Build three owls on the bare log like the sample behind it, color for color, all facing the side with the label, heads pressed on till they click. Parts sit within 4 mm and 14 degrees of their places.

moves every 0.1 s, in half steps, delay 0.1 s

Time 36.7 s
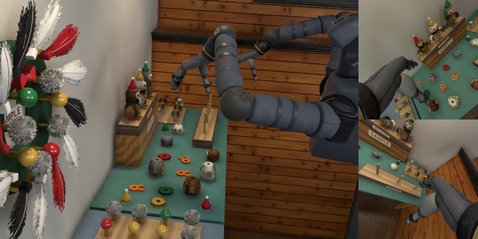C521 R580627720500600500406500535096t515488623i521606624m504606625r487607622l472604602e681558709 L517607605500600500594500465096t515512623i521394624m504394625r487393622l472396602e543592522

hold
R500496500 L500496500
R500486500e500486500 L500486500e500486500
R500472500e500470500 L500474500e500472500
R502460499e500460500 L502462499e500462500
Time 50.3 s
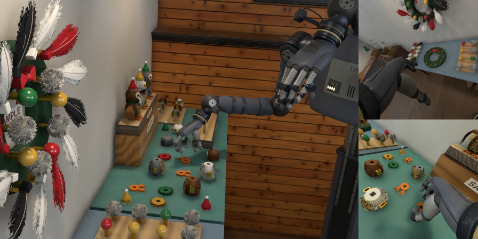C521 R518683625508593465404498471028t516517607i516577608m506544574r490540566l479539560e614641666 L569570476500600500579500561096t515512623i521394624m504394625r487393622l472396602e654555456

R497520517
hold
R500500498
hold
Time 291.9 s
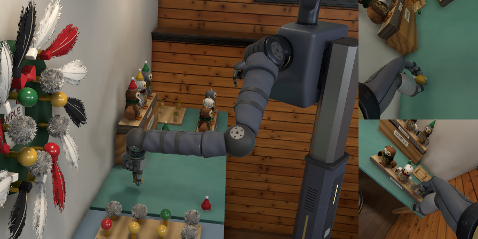C521 R581639733500600500400500497014t514526625i515568625m506543574r490541566l479539559e684583745 L474680574500600499519499402023t515474624i524436625m506436625r490460559l479460553e549621526

L550466603500496500500m500504498
L550466603i499506499m500505498r500499499l500499499
L550466603502496499500
L550466603502496499500t501490498r499499499
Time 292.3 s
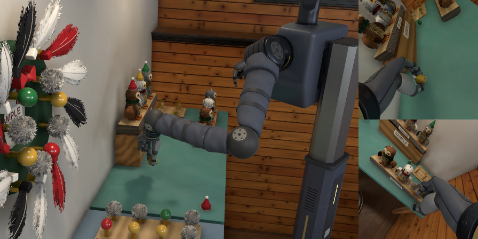C521 R581639733500600500400500497014t514526625i515568625m506543574r490541566l479539559e684583745 L485673596500600499521499402022t515473624i523436625m506436625r490459557l478459551e551622527

L549468603502496499500
L548468601
L550468601500496500500
L550468603500496500500e467540561
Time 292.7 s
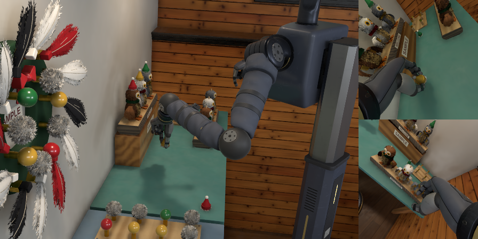C521 R581639733500600500400500497014t514526625i515568625m506543574r490541566l479539559e684583745 L496666619500600499524499403021t515473624i523436625m507437625r490458556l478458551e545626532

L550468603502496499500
L551468604501496497500
L550470603501496497500
L550470603500496500500e478546610
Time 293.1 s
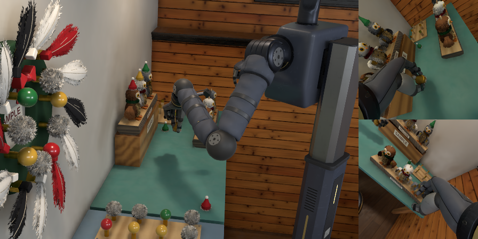C521 R581639733500600500400500497014t514526625i515568625m506543574r490541566l479539559e684583745 L507659641500600499527499404021t515473624i523436625m507437625r490458556l478458551e538635548

L550470603500496500500
L551470604502496499500
L551472604
L550474603500496500500
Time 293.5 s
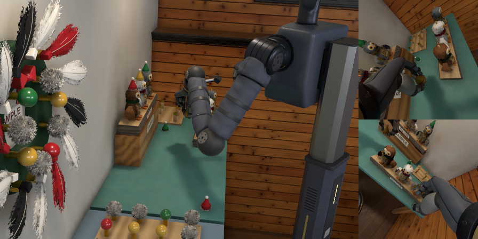C521 R581639733500600500400500497014t514526625i515568625m506543574r490541566l479539559e684583745 L518652664501600499530499405021t515473624i523436625m507437625r490458556l478458551e533643573

L550474603
L551474604500496500500
L551476604e485474606
L551478604502496499500e457450591
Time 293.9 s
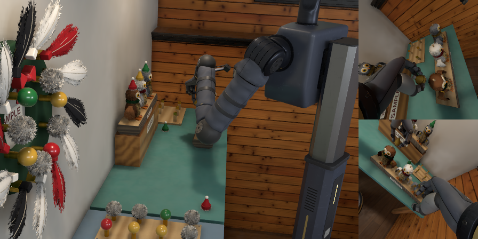C521 R581639733500600500400500497014t514526625i515568625m506543574r490541566l479539559e684583745 L529647687501600499533498405021t515473624i523436625m507437625r490458556l478458551e534644600

L547484600502496499500e455440585
L544490592e466442581
L535500570502498499500e478456558
L523508545e496478534
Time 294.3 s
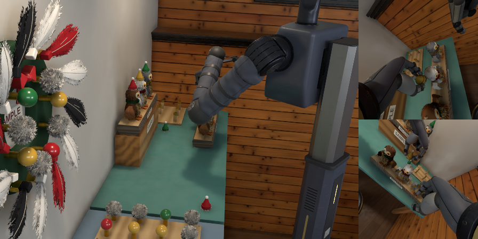C521 R581640733500600500400500497014t514526625i515568625m506543574r490541566l479539559e684583745 L540643709501600499535498406021t515473624i523436625m507437625r490458556l478458551e526633620

L510508520e503494514
hold
R499500498
hold
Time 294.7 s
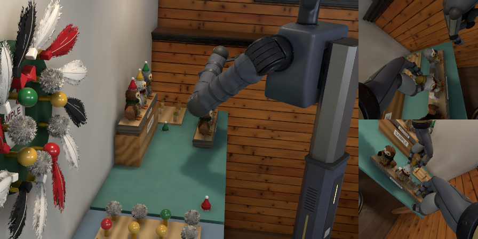C521 R581639733500600500400500497014t514526625i515568625m506543574r490541566l479539559e684584745 L543644715501600499535499406021t515473624i523436625m507437625r490458556l478458551e525630625

L500502500
L500506500t502490497r500499500
L499508498
L499510498499500498500
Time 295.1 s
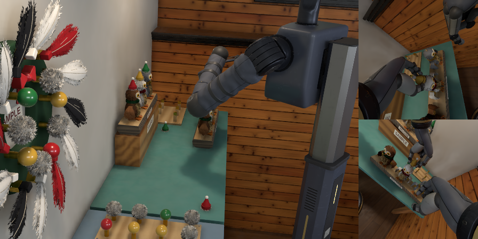C521 R581640733500600500400500497014t514526625i515568625m506543574r490541566l479539559e684584745 L543645715501600499535499406021t515473624i523436625m507437625r490458556l478458551e525630624

L497510499
L498510501
L500510500
L502510499
